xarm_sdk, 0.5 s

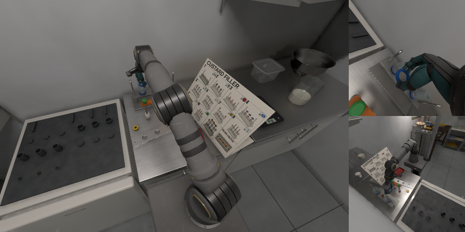R 653 85 187, -9 -4 -99, 98 16 -10, 35, tips 13 15 105, 21 62 106, 6 63 105. Base. Head -19 52. Camera 11 134 691, 59 -21 -78, -33 -94 0
arm.set_servo_cartesian([652.9, 85.4, 187.4, -174.3, 1.5, 99.4])
arm.set_gripper_position(372)
arm.move_thumb(12.6, 14.5, 105.0)
arm.move_index(20.6, 61.9, 105.6)
arm.move_middle(5.7, 62.9, 105.4)
base.move(0.0, 0.0, 0.0)
head.move(-19.4, 51.5)

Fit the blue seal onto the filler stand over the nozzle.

arm.set_servo_cartesian([700.4, 18.4, 142.3, -173.0, 2.2, 90.9])
arm.set_gripper_position(214)
arm.move_thumb(12.7, 21.4, 104.3)
arm.move_index(19.6, 59.9, 104.5)
arm.move_middle(5.6, 59.1, 104.5)
base.move(0.1, 0.0, 0.0)
